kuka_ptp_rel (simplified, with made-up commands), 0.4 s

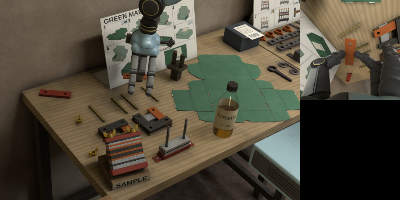R joints 8 41 35 102 -29 42 -109, 718 227 99, 7 9 -99, -86 51 -1, 24, tips 0 -25 175, 30 99 175, 0 22 176, -30 101 174. Torso joints 511. Base. Camera -395 1070 1030, 62 -51 -60, -58 -81 8

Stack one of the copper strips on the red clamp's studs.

PTP_REL {A1 -7.58, A2 -8.02, A3 -7.36, A4 6.99, A5 5.19, A6 -3.39, A7 27.71}
GRIP(9.0)
SET_index({index_x 0.0, index_y -1.2, index_z 0.5})
SET_ring({ring_x 0.0, ring_y -1.3, ring_z 0.5})
